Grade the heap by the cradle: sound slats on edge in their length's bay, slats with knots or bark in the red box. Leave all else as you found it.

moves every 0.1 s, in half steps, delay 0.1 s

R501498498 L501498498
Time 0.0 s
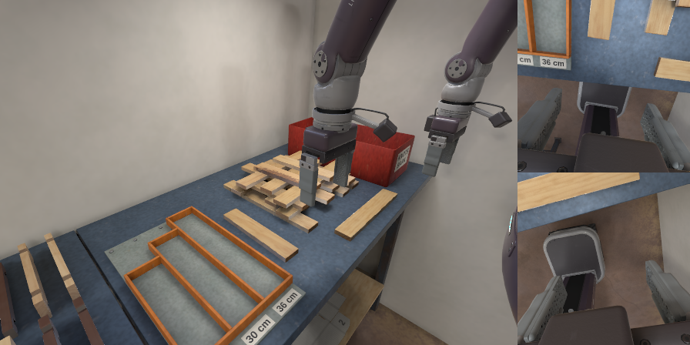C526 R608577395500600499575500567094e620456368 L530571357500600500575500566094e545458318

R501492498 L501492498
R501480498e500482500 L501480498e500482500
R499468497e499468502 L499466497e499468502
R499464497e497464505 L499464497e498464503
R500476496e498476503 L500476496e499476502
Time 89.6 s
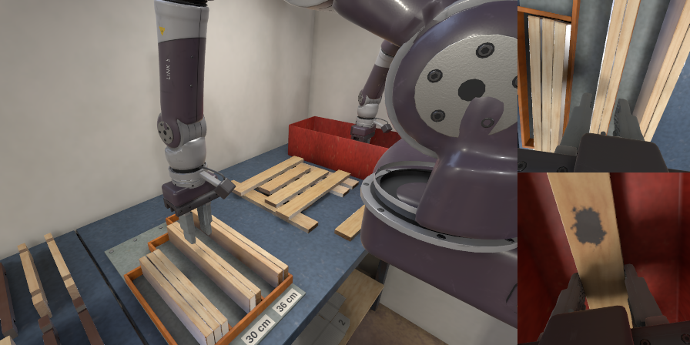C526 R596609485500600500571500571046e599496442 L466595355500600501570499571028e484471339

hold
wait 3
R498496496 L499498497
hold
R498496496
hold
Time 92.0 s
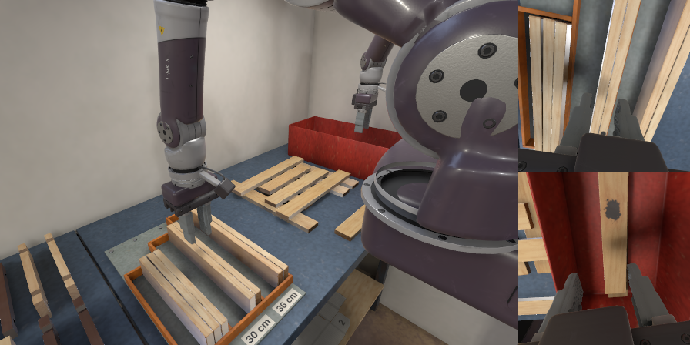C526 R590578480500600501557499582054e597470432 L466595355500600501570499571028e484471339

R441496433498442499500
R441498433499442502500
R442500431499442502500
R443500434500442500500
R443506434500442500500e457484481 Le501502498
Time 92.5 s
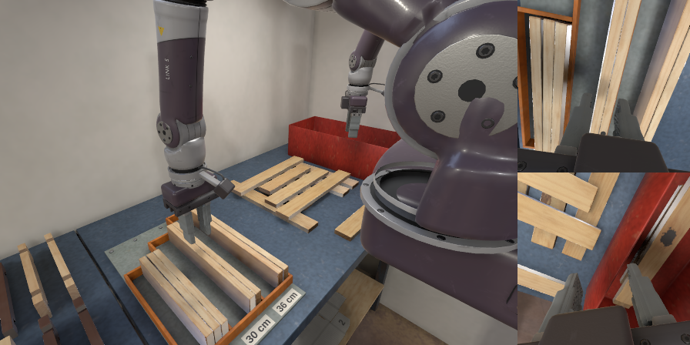C526 R575577463500600501509499600054e588463425 L466595355500600501570499571028e484471339

R443514434500440500500
R443534434500442500500
R443554434498442499500
R443566434497442501500
R443570437499442502500
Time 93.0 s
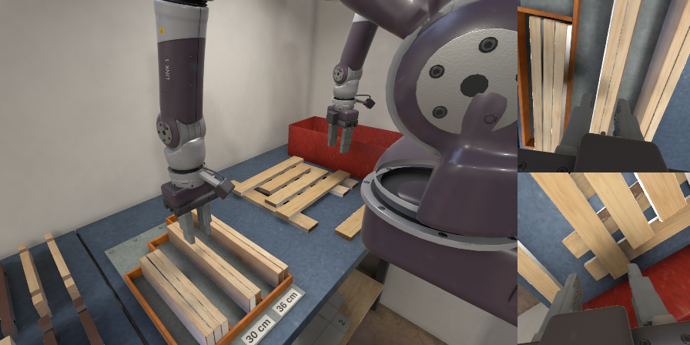C526 R560586447501600500458500591054e576463421 L466595355500600501570499571028e484471339

R451570444501450503500
R461568453502460501500
R476556470500476500500
R488540485499490502500 L501498498
R498520496
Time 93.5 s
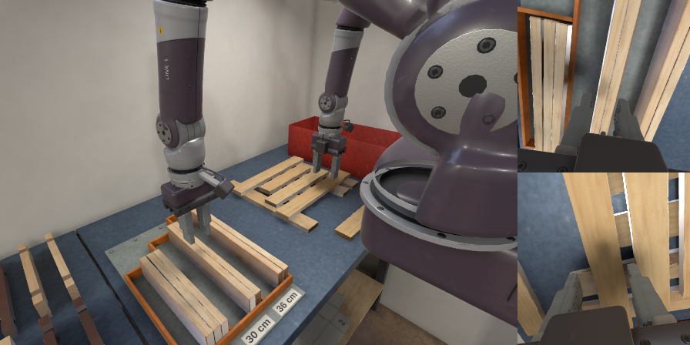C526 R550602435501600500429500570054e562476420 L465595355500600501570499571028e484471339

hold
R503498499502500501500
R501498498
hold
hold
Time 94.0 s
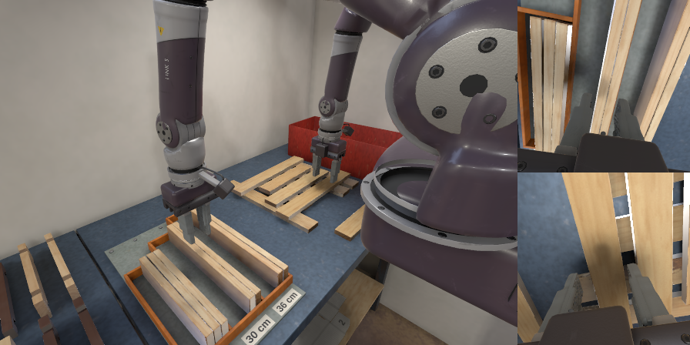C526 R550604435500600500429500570054e561479421 L465595355500600501570499571028e484471339

R500502500
R500504500
R500514500500498500500
R501524503
R501534503
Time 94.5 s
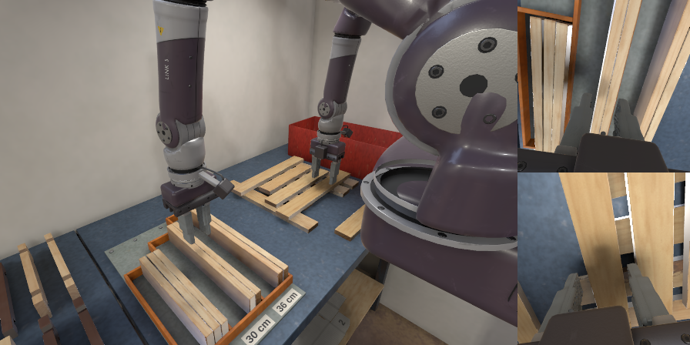C526 R550606435500600500428500569054e561480421 L465595355500600501570499571028e484471339

R500538500
R501532498
R501522498
R501510498
hold
